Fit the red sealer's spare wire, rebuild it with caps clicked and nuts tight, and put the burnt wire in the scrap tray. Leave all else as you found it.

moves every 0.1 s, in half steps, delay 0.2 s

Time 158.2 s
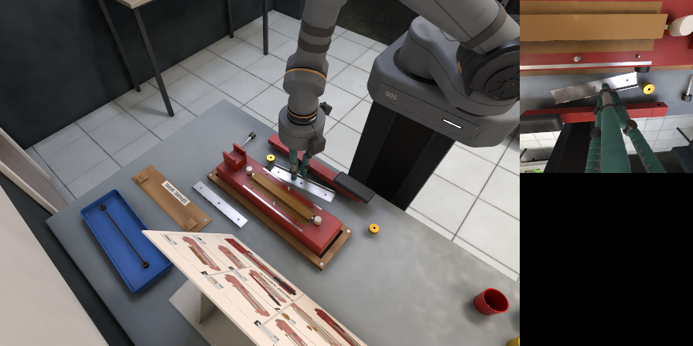C553 R516666373501600500400501505018e530535369

Re506502501
hold
hold
hold
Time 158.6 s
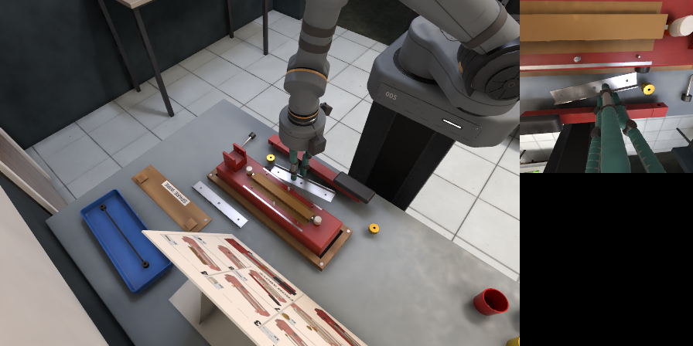C553 R516666373500600500400500505014e531535369

hold
hold
hold
R500498500
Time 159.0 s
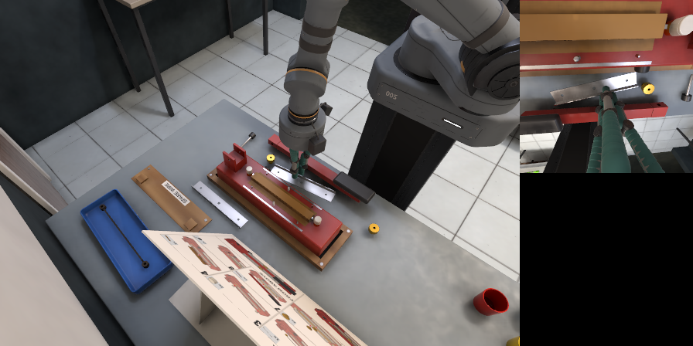C553 R516666373500600500400500505006e531535369

R500484500
R498464500500502500500
R494438495500506500500
R491420487500510498500
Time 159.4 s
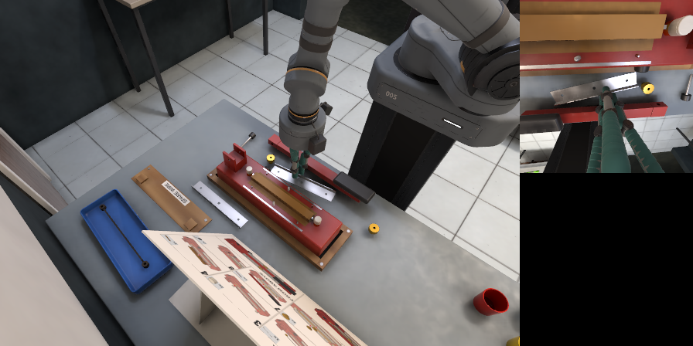C553 R516665373500600500400500505006e532534369

R485424474500516498500
R476442461500518498500
R469468451500518498500
R465490446500514500500
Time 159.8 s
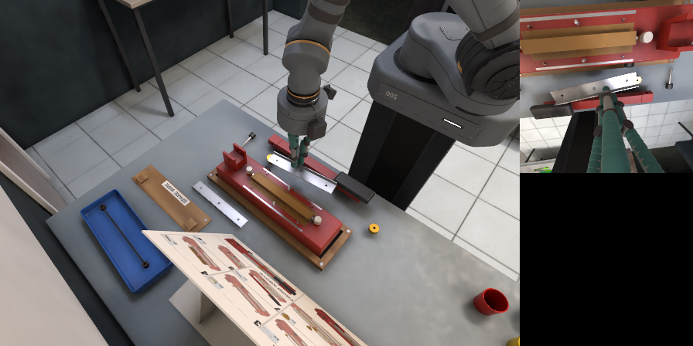C553 R514650370500600500401500512006e539523365

R472504459500510500500
R486512476
R495508491498502502500
hold
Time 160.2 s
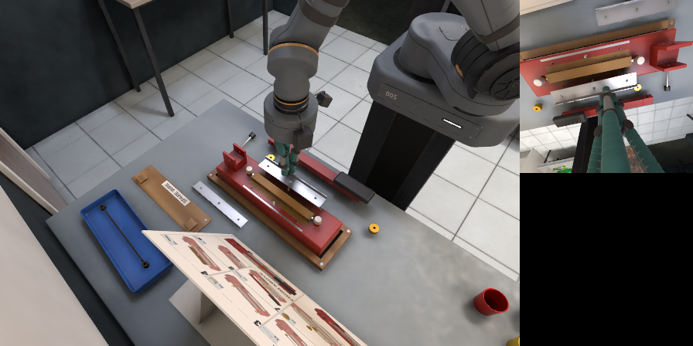C553 R507646360501600501403501522006e539522357

R500500500
hold
hold
R502500500
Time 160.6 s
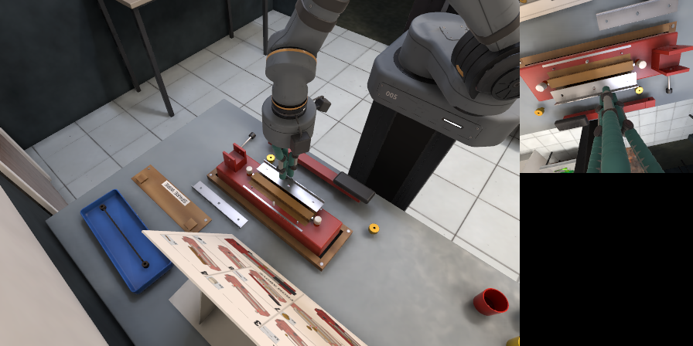C553 R507647359500600500403500523006e538523357

R504502500500502500500
R502506500
R500510500
R500510500
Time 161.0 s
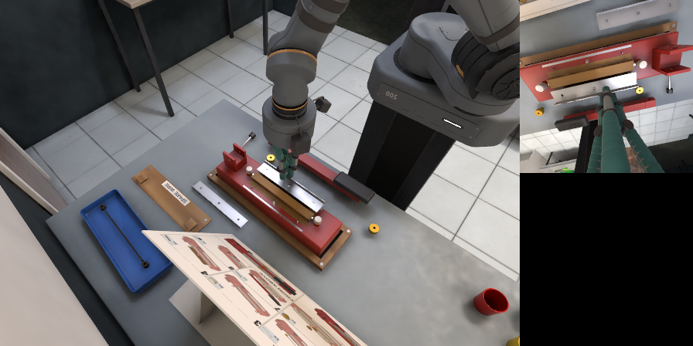C553 R507648359500600500403500524006e538524357

R500510500e500510500
R500510500e498514502
R500510498
R500510500
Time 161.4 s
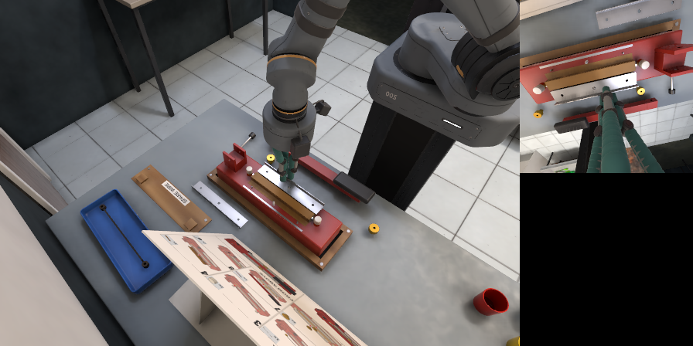C553 R507650359500600500403500524006e537525357

R502510500
hold
R500500500
hold
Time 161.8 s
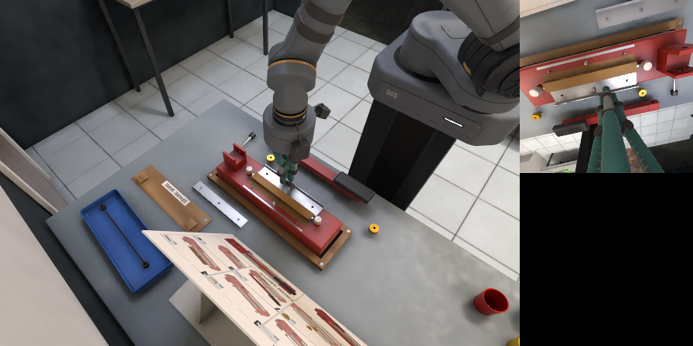C553 R507652359500600500403500524006e536527357

hold
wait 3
R500500498500500500511
hold
hold
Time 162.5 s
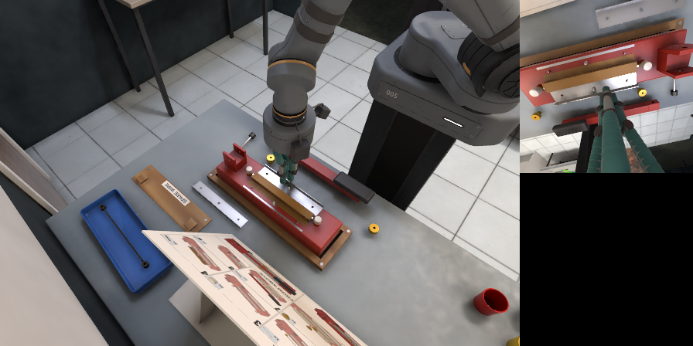C553 R507652359500600500403500524006e536527357

hold
R498492502
R496476502
R480466498
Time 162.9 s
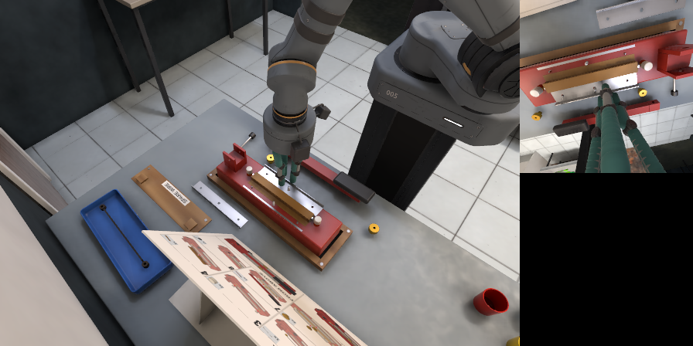C553 R507651358500600500403500524017e537526357

R446466494
R410474493
R384486492
R376496491
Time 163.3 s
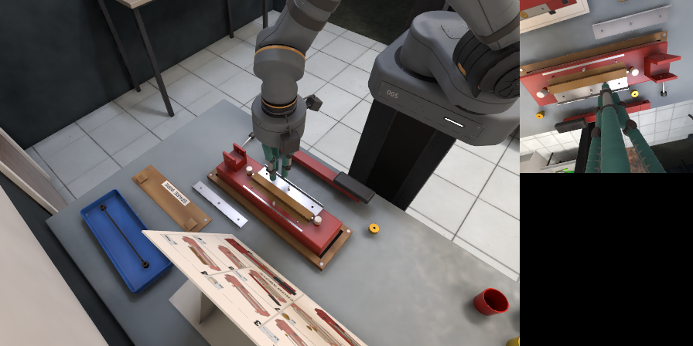C553 R499645358500600500403500524017e536524357

R378504491
R386516490
R402532492498498502500
R424548494
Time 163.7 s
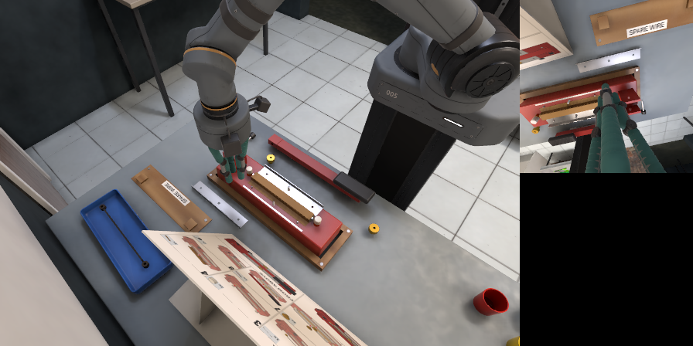C553 R474644356501600501403501524017e520531356

R448562495
R470562495
R486548497
R496530500
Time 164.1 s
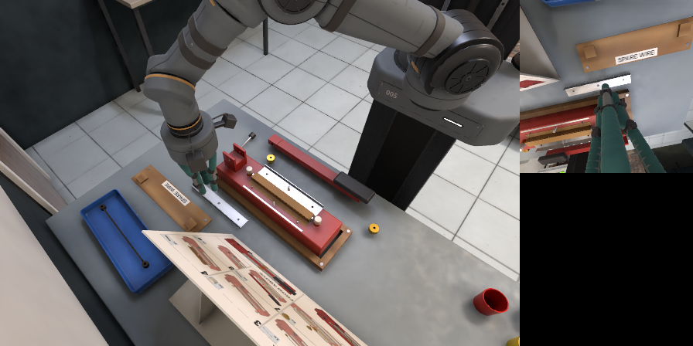C553 R459657355502600500403502523017e504546356

R500514500
R500504500
hold
hold
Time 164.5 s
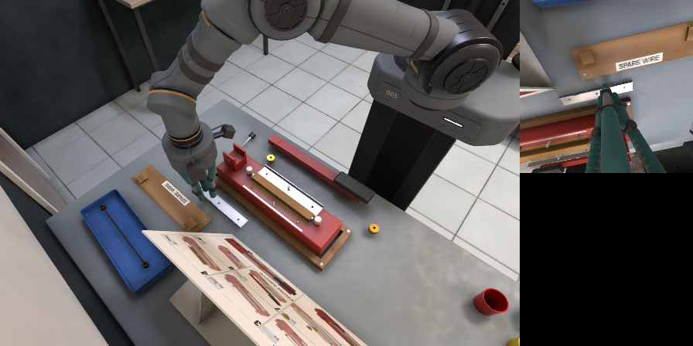C553 R458660355500600500403500523017e503548356

R500508500
R500514500
R500520500
R498522500
R498518500
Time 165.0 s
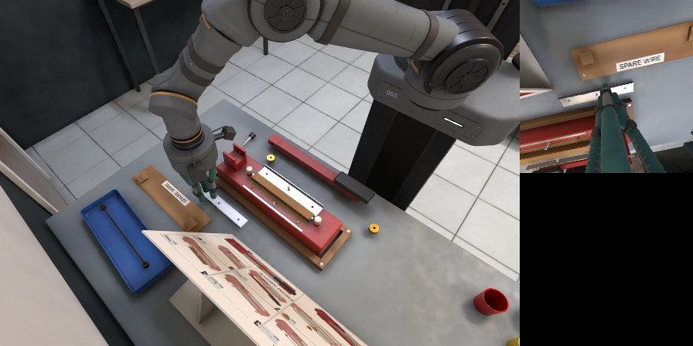C553 R458663355500600500403500523017e502550356

R500512500
R500506500
hold
hold
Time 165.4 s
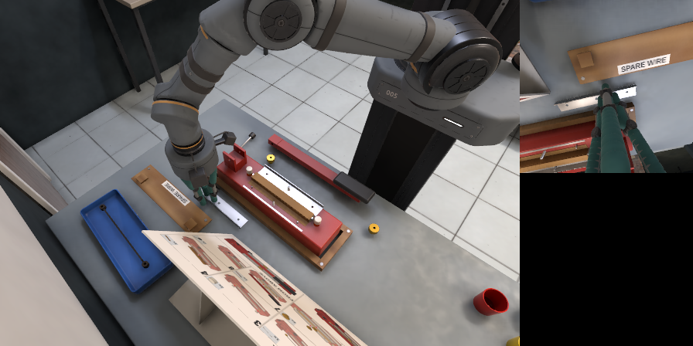C553 R458666355500600500403500523017e501552356

R500500500500500500483
hold
hold
hold
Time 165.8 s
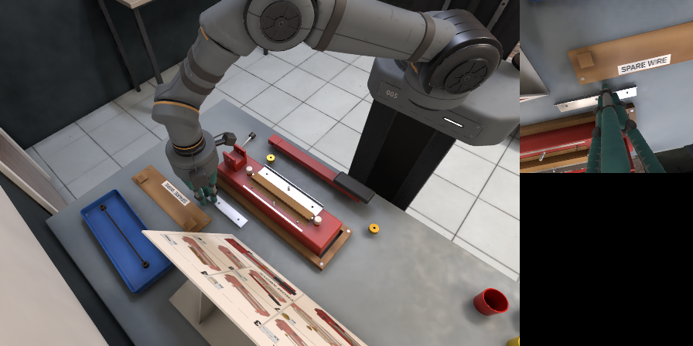C553 R458666355500600500403500523013e501552356

hold
hold
hold
hold
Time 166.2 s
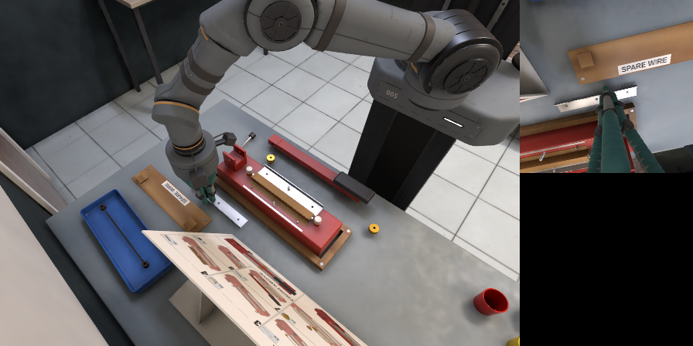C553 R458666355500600500403500523006e501552356

R500498502
R500484500
R504466498e518478498
R521448494
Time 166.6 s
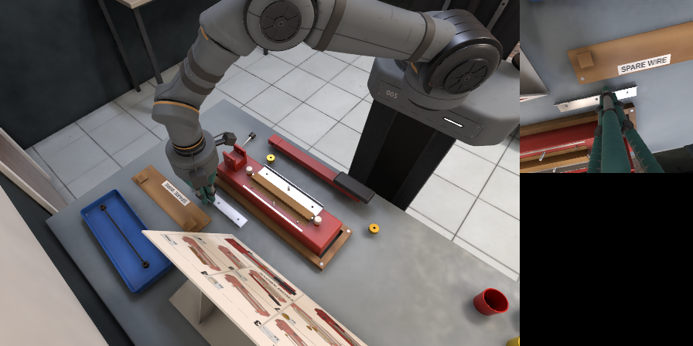C553 R458666355500600500403500523006e501552356

R539436490
R564436481
R585446475
R599458472
